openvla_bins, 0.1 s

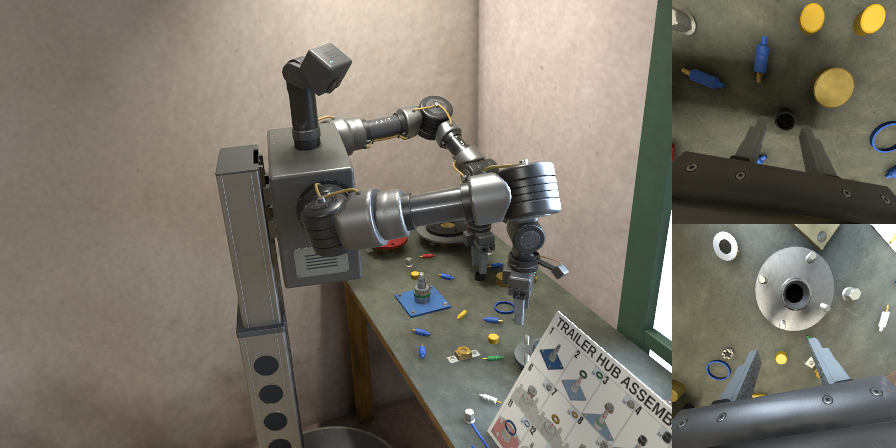R 439 206 1480, 8 90 43, -42 42 -81, 62. L 420 122 1834, 9 90 42, 18 40 -90, 42. Base. Camera 971, -9 -90 -43

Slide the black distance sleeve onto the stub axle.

138 138 120 127 120 125 145 128 128 128 128 128 128 98 128 128 128
